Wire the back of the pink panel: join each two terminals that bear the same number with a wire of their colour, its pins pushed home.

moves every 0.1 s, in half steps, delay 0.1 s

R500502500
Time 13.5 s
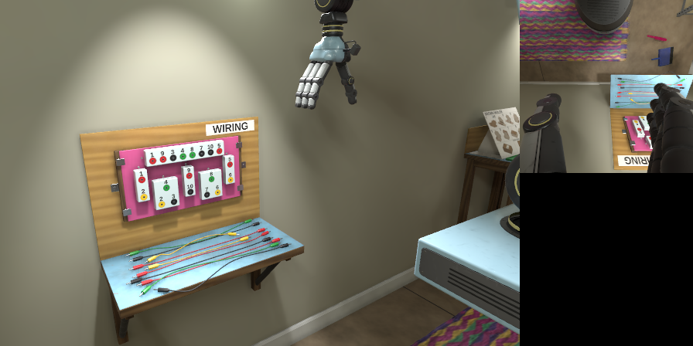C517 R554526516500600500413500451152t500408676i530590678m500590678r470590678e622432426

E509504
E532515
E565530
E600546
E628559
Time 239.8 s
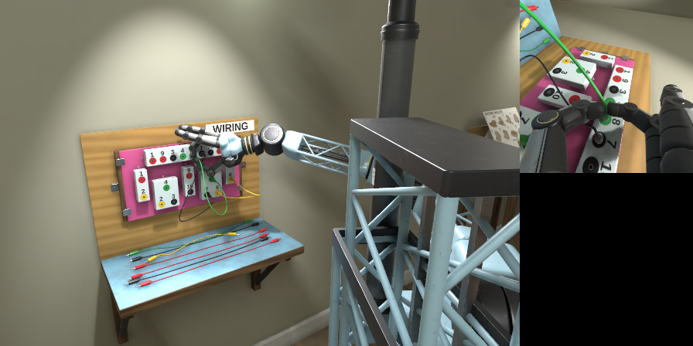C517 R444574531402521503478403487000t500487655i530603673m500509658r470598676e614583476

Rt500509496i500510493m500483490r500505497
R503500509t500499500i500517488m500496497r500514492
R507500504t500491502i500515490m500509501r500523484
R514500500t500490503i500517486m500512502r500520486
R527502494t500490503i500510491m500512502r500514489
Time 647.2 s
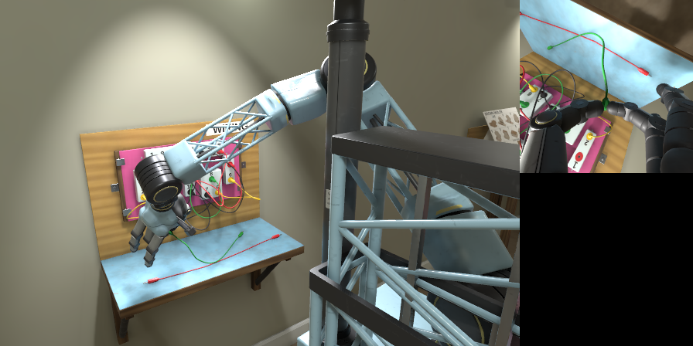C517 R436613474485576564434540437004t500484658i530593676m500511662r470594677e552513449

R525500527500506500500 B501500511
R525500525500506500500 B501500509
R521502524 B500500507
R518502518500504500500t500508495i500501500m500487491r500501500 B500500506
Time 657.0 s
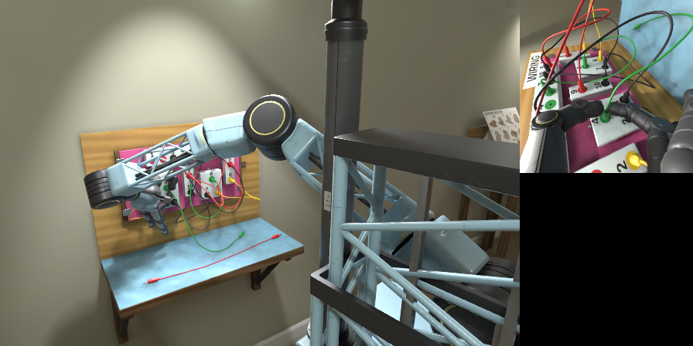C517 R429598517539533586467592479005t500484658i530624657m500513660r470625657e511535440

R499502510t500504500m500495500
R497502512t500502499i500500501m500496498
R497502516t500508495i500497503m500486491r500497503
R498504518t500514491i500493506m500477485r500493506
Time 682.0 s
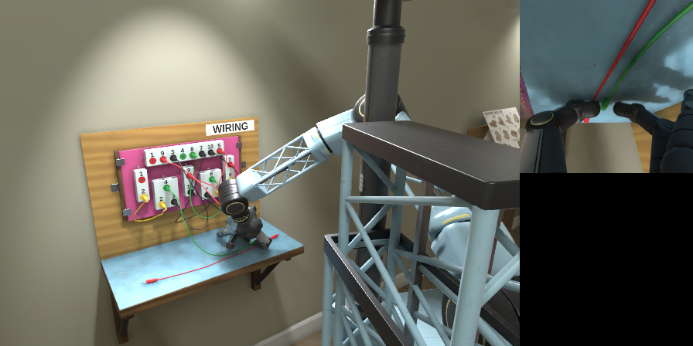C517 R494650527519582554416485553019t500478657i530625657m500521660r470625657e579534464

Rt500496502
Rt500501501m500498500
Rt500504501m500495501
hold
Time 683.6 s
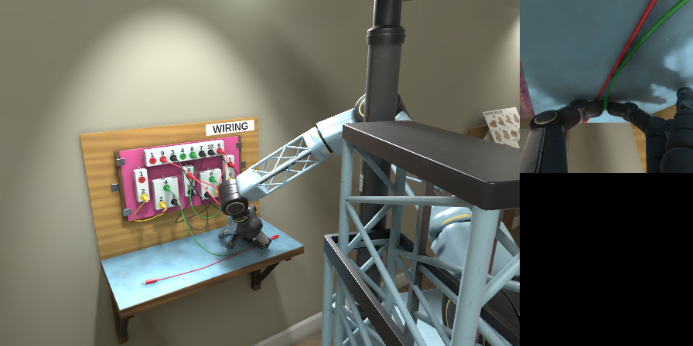C517 R494650527519582554416485553004t500483658i530617663m500511660r470617663e579534464

Ri500492505m500475483r500492505
Ri500492505r500492505
R503502500i500492505r500492505
R503496498i500492505r500492504
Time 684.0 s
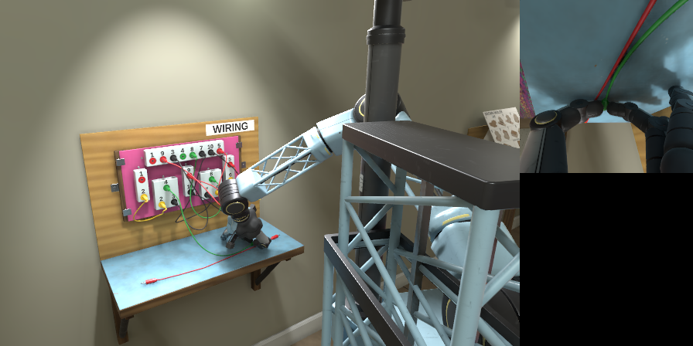C517 R494650527519582554417484553004t500483659i530608669m500511660r470607670e579534464

R506486491
R512476482e500486493
R519470464t500518488i500497502m500475482r500495502e506476488
R525472450e510468483
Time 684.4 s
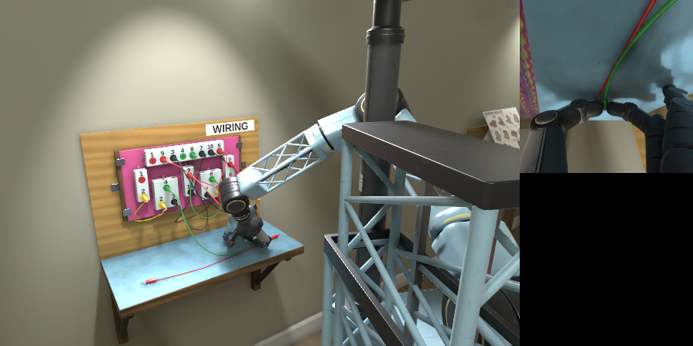C517 R495647525519582554417484553004t500483659i530601674m500510660r470599674e580532462

R527476439e508462477
R530480442i500500499m500475483e506466478
R523486454e501476484
R515492469
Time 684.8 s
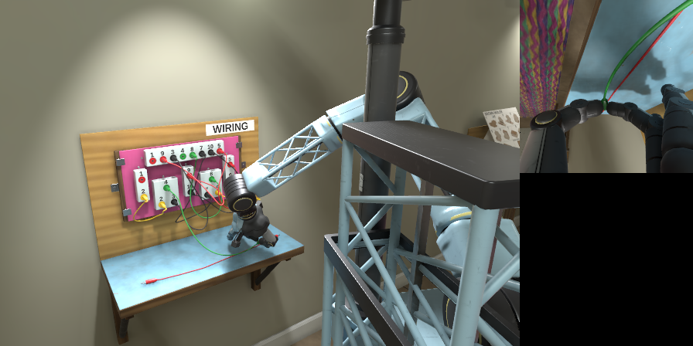C517 R500642514519582555416484552003t500483659i530600675m500510660r470595676e585524458

Ri500496502
hold
hold
hold
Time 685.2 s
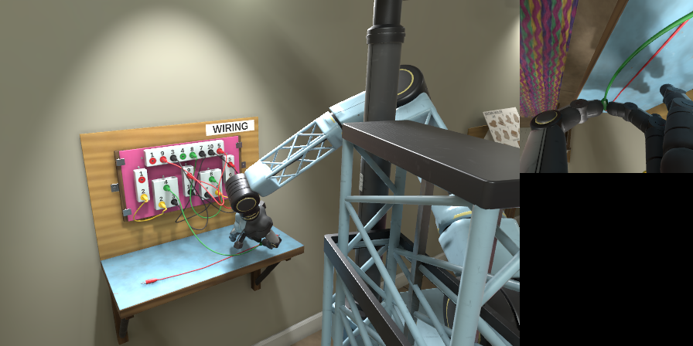C517 R501641510519582554417484553003t500483659i530597675m500510660r470595676e586521456

hold
Re494518512
Re505532521
Re510542527
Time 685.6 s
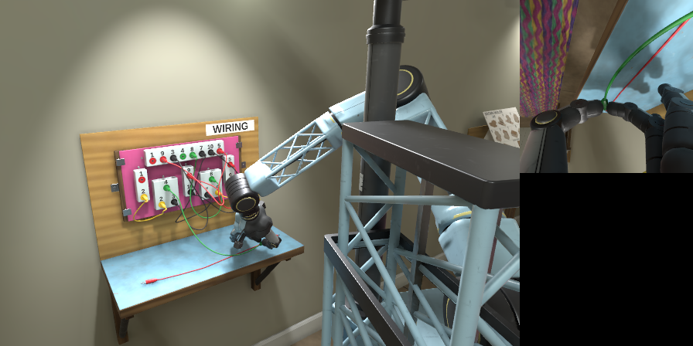C517 R501641510519582554417484553003t500483659i530596676m500510660r470595676e587522457

Re511544529
Re508546529
Re508548529
Re507548527
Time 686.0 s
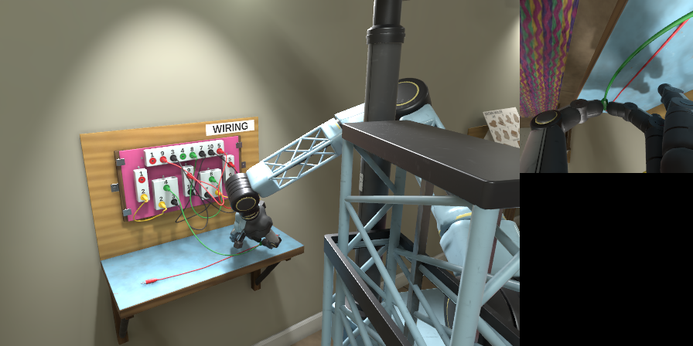C517 R501641510519582554417484553003t500483659i530596676m500510660r470595676e592530462

Re506548525
Re503550525
Re503550525
R503500500e502552523
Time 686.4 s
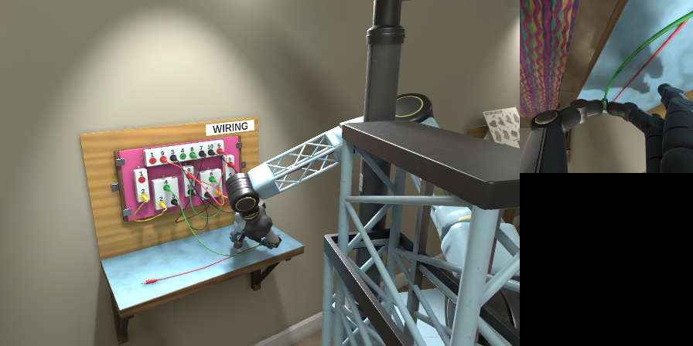C517 R501641510519582554417484553003t500483659i530596676m500510660r470595676e597539467

R502500499e500546520
R504498492e490516507
R506494481e484484494
R506486464502498499500
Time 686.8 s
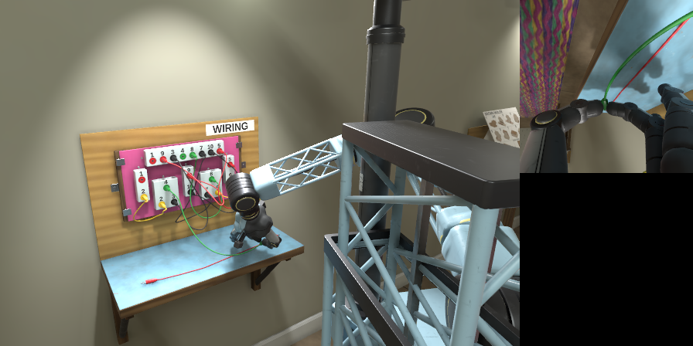C517 R502641510519582554417485553003t500483659i530596676m500510660r470595676e600547470

R509478451499496498500
R512464442e497468485
R514448438497498500500e502462482
R515432442497498502500e508456477
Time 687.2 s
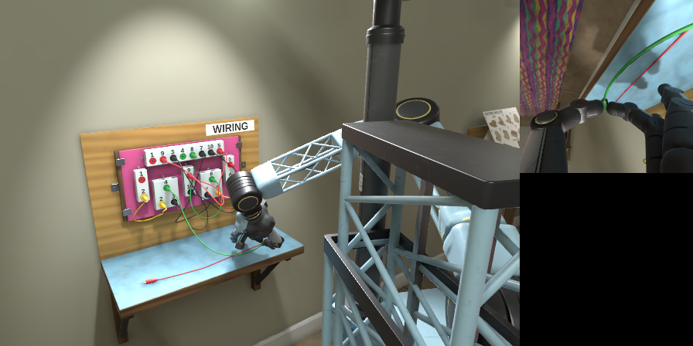C517 R503636501518582554415485551003t500483659i530596676m500510660r470595676e601540467

R517416451497500502500e515450472
R518402463496502505500e521448468
R512394472496500505500e523450466
R505388479496498508500e521454468
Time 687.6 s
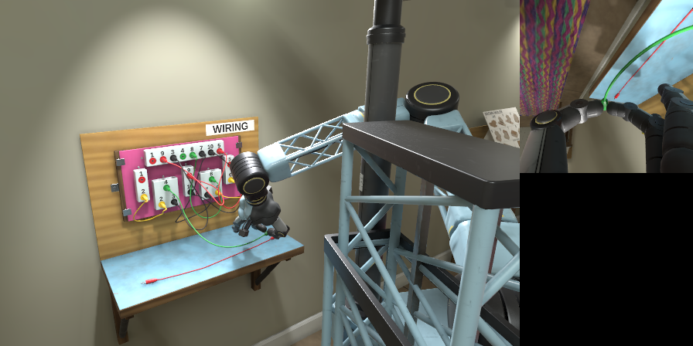C517 R506620490516583553415484551003t500483659i530596676m500510660r470595676e608530461

R494388485496494508500e515462472
R481390491495490511500e508470477
R471392494495486511500e500486490
R462396498495482514500e494514512
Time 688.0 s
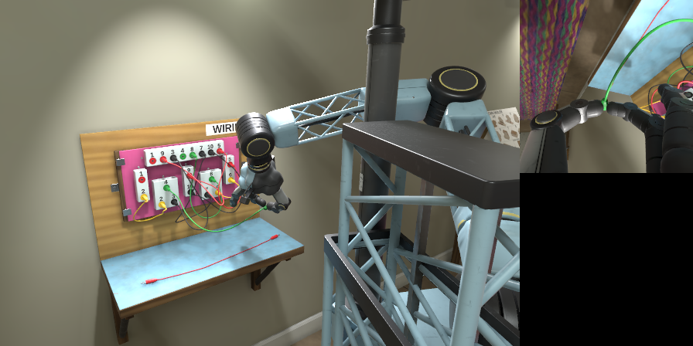C517 R504597487509585552414480548003t500483659i530596676m500510660r470595676e615522454

R458404503495480514500e488530524
R454416508496478515500e484528522
R451428511497474517500e481522518
R446440517498470518500e482524520
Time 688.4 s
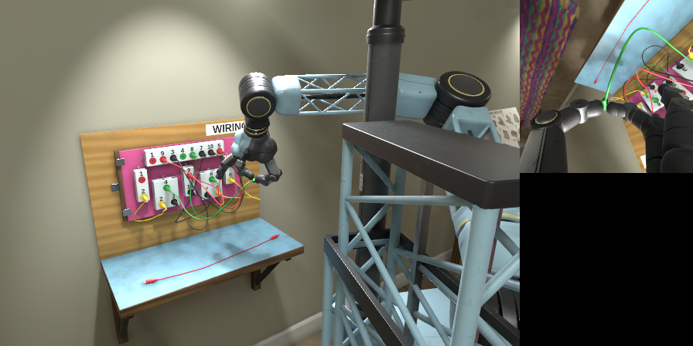C517 R495577487493587549411473536003t500483659i530596676m500510660r470595676e618526457

R445452522498466518500e481532526
R440462523498464518500e479540530
R441466525500464520500e476548532
R443468526499466523500e475552533
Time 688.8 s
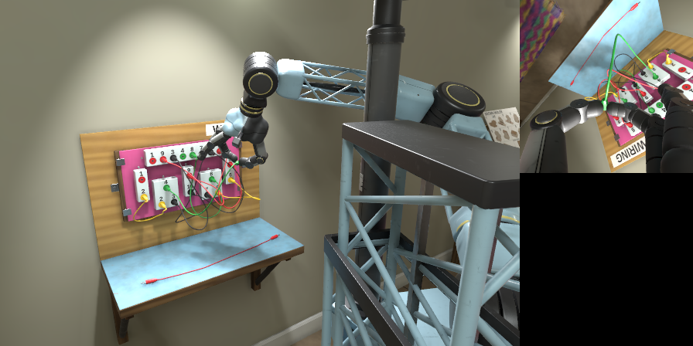C517 R483566490473586543409463516003t500483659i530596676m500510660r470595676e617532461

R445472527499468523500e475556533
R450478526499470526500e480562534
R457486526498474528500e487572534
R465494527497478534500
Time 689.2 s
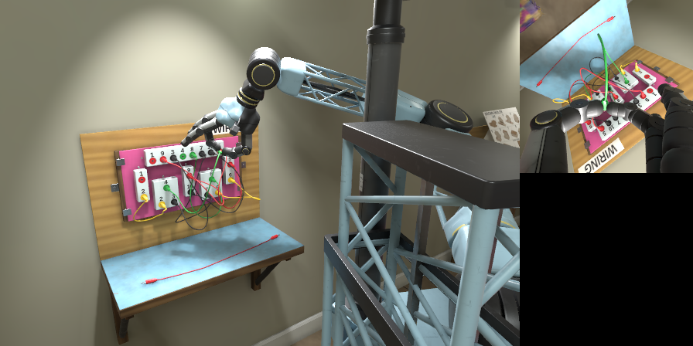C517 R470560495451581533414449496003t500483659i530596676m500510660r470595676e616544467

R470502527497482537500
R474506529494484539500e504600529
R477508529495486541500e498608528
R477510529495486541500e498610524
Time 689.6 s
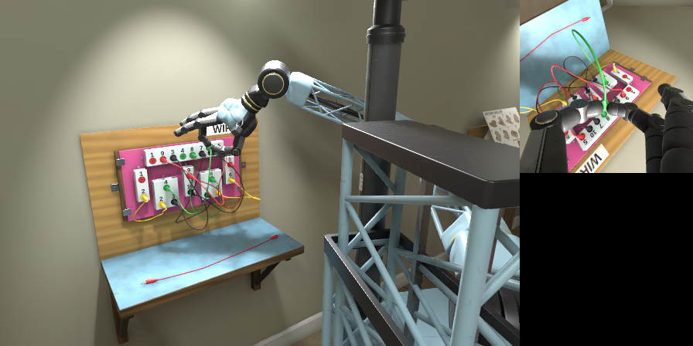C517 R463558501430567523429430487003t500483659i530596676m500510660r470595676e618562473

R477510526495486541500e488614521
R477512526494486539500e478618518
R474514529494488539500
R473514527495488538500
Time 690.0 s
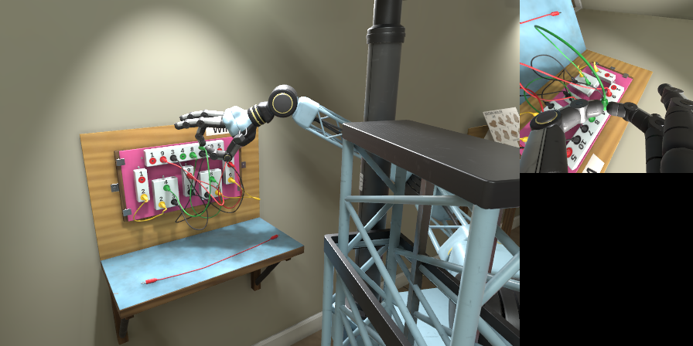C517 R457560506412546513452414484003t500483659i530596676m500510660r470595676e619585477

R475516528496488535500
R478524528495490528500e457592502
R478530528497494520500e456576500
R481536528498496514500e463552500
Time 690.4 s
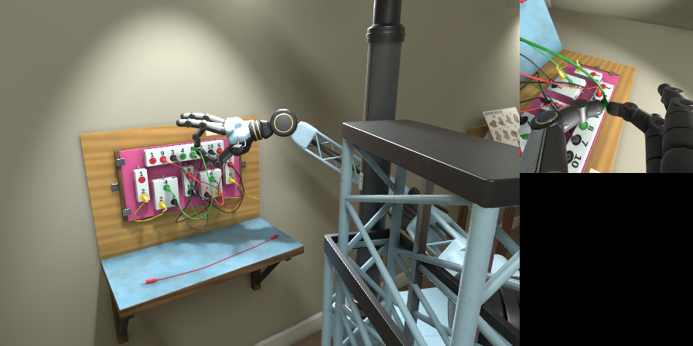C517 R452562512403525504474405485003t500483659i530596676m500510660r470595676e614606477

R483536527e476522500
R488536524e490492503
R491530519
R495522514
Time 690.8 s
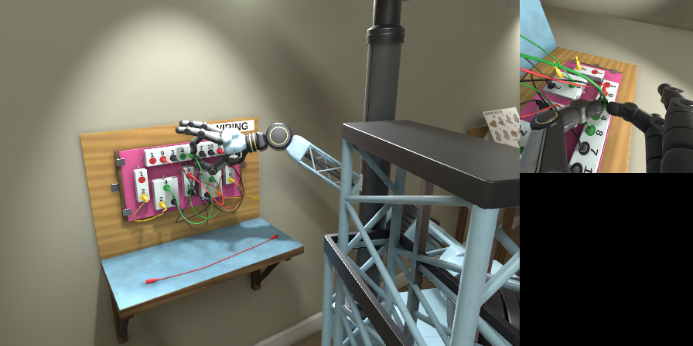C517 R447569517402519502481403485003t500483659i530596676m500510660r470595676e610613477

R496514508
hold
hold
R503502500
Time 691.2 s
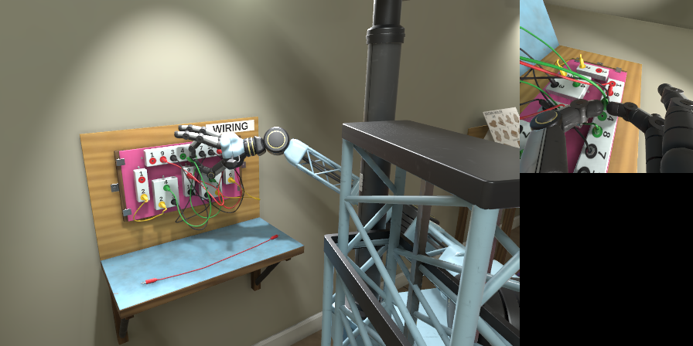C517 R446572519402519502481403485003t500483659i530596676m500510660r470595676e610613477

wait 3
R498502511
R492504523497502500500
R488504531
R488502528496502498500e462492505
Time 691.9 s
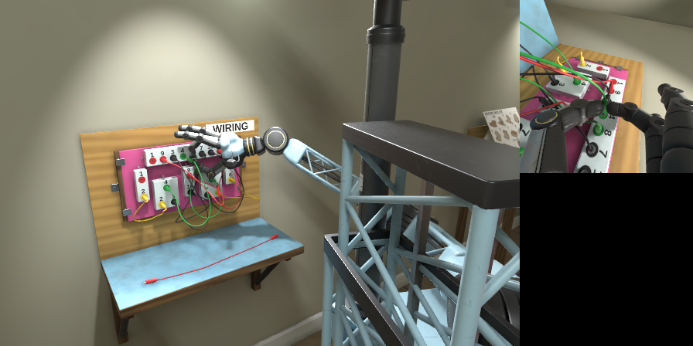C517 R445573522402520502480403486003t500483659i530596676m500510660r470595676e609613477

R490502520e466492505
R491502511
R496500505
hold
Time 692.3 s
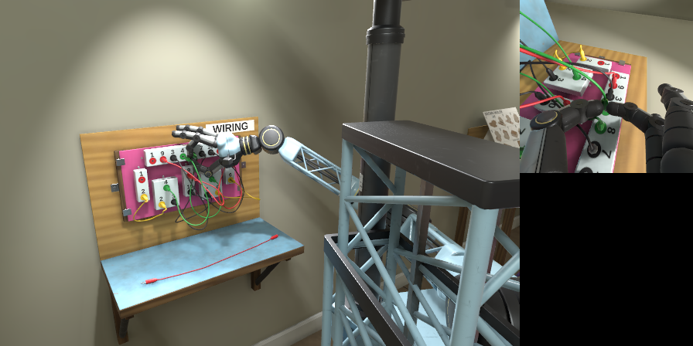C517 R443573526402521503479403488003t500483659i530596676m500510660r470595676e604612478

hold
hold
hold
R498500501
R495500504
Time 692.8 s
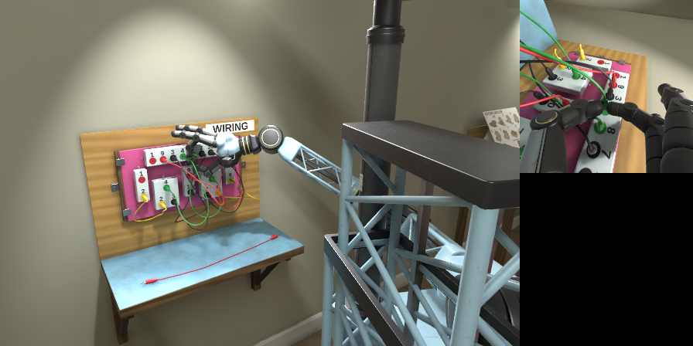C517 R442573526402521503479403488003t500483659i530596676m500510660r470595676e604612478

R494500505
R496500505
R498500504
R496502505
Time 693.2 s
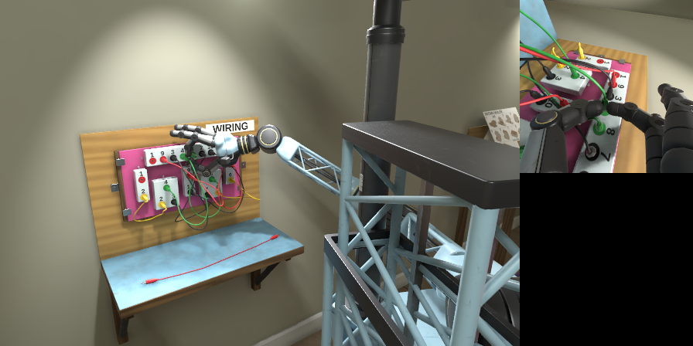C517 R441573527402521503479403488003t500483659i530596676m500510660r470595676e603611478

hold
hold
hold
hold
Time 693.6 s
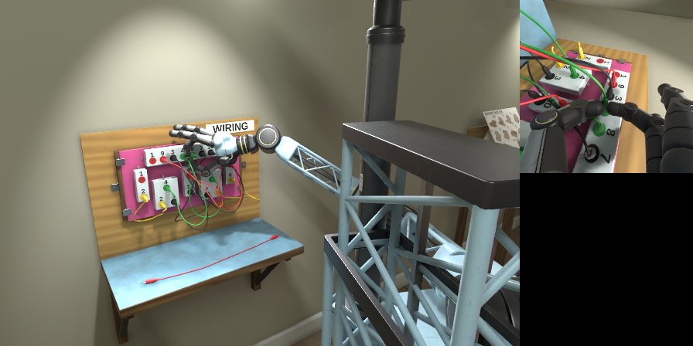C517 R440573528402521503479403488004t500483659i530596676m500510660r470595676e602611478

hold
hold
R506502495
R510500490
R507498490
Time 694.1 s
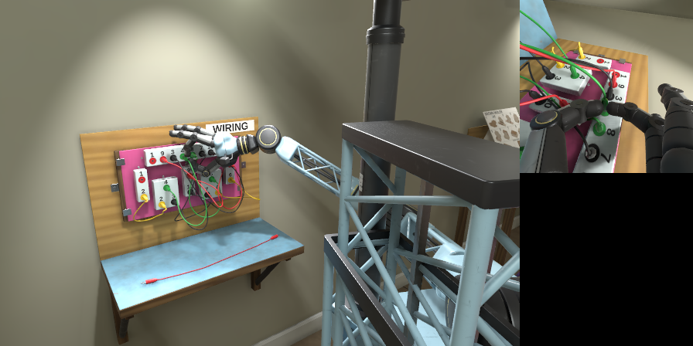C517 R441573527402521503479403488003t500483660i530596676m500510660r470595676e602611478

R502496496
R498498501
R499500506
R499500508
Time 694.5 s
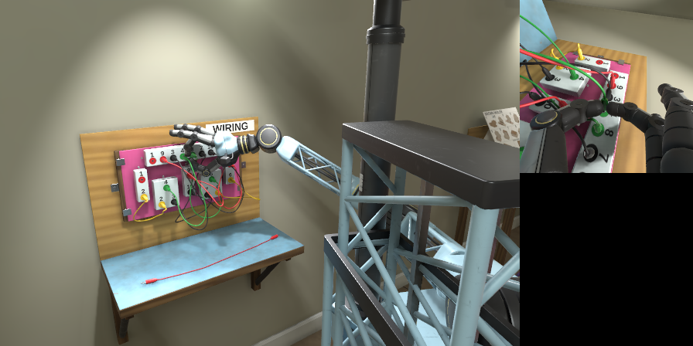C517 R441572526402521503479403488003t500483660i530596676m500510660r470595676e603610478

R497500510
R497502510
hold
hold
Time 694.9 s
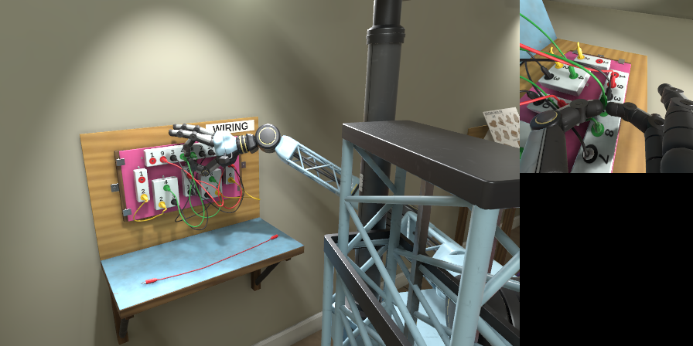C517 R440573527402521503479403488002t500482661i530596676m500508658r470595676e602610479

hold
hold
R503500500t500516489i500499500m500482490
hold
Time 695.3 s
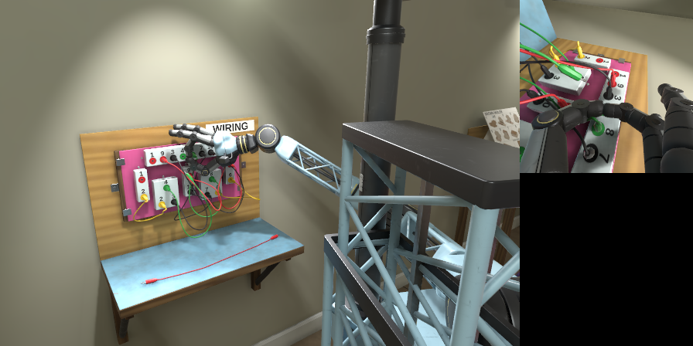C517 R440573528402521503479403488000t500486658i530596676m500503655r470595676e602610478

hold
R501500502t500517489
Rm500481489
R501500502
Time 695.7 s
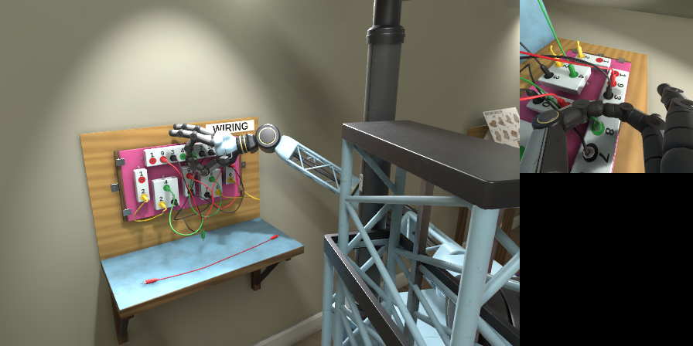C517 R440572528402521503479403488000t500486659i530595676m500503656r470595676e602610479

hold
Rt500518488m500481488
hold
hold
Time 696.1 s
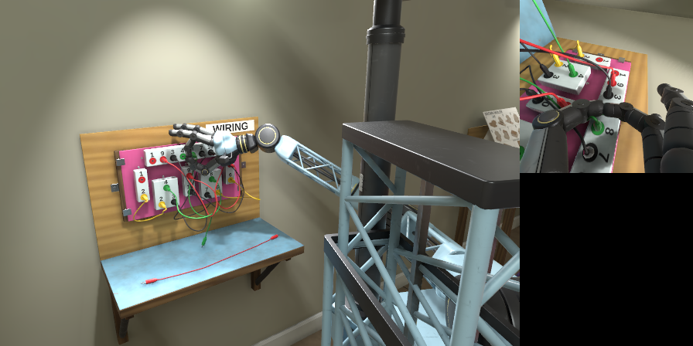C517 R440572528402521503479403488000t500486659i530595676m500503656r470595676e602610479

Rm500480488
Rt500517488m500481488
Rt500512491i500507497m500488492r500507497
Rt500501497i500519490m500503500r500517491
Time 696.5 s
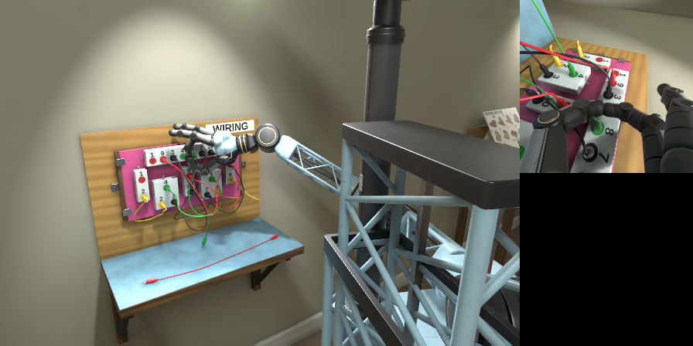C517 R440572528402521503479403488000t500486659i530595676m500503656r470595676e602610479

Rt500492498i500522486m500516503r500522487
Rt500491499i500520486m500517504r500519487
Rt500490500i500513490r500515489
Rt500492500i500509493
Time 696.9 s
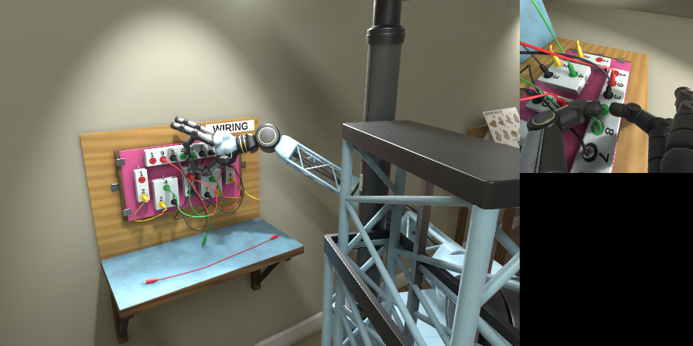C517 R440572528402521503479403488014t500480658i530619662m500517659r470618663e602610479

Rt500496500
Rt500499500r500502498
Rt500502500
hold
R504502495
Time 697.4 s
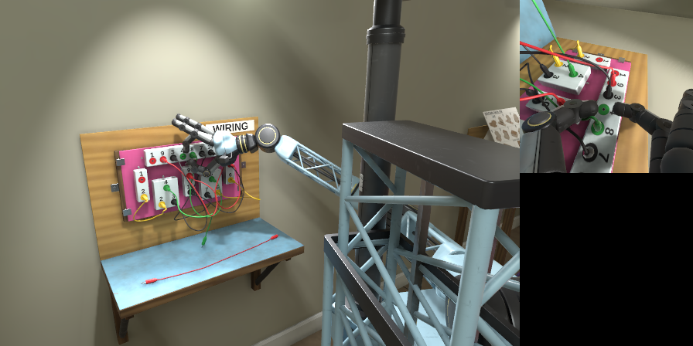C517 R440572528402521503479403488021t500476658i530625657m500520660r470624657e602610479

R505504489
R504506482
R505508479
R506508481
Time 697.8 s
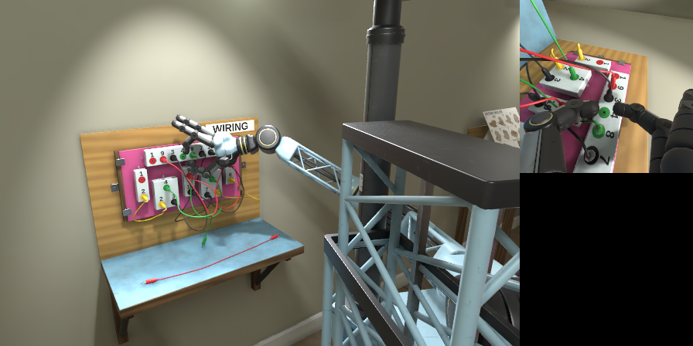C517 R440573526402521503479403488020t500477657i530625657m500520660r470625657e603610478

R506506484
R503504490
hold
hold
